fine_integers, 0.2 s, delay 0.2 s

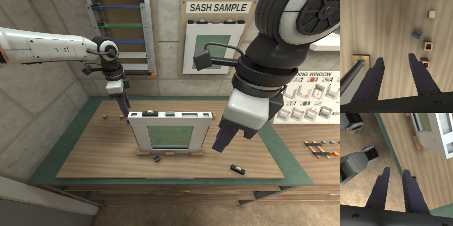R 310 -130 300, 1 0 -100, 86 -51 1, 25. L 542 192 185, -1 0 -100, 98 19 -1, 48. Base. Head 0 46. Camera 151 0 569, 70 0 -72, -1 -100 0
31050,-12951,29999,27256,15544,115,2469,54230,19229,18550,-19989,-24197,69,4768,0,0,0,-58,7999

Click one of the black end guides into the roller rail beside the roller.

31047,-12956,29979,27257,15547,104,2469,58082,21573,12085,-12392,-28848,65,4768,0,4,1,-62,7999
